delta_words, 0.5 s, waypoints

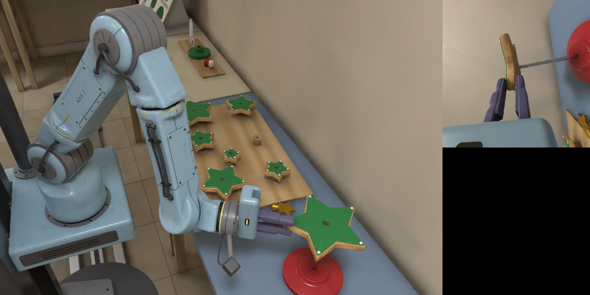R 118 568 456, 98 1 -21, -1 100 1, 16. Camera 719, 0 64 77, 100 0 0

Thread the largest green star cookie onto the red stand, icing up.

R down 52 tipaway 0 close 2
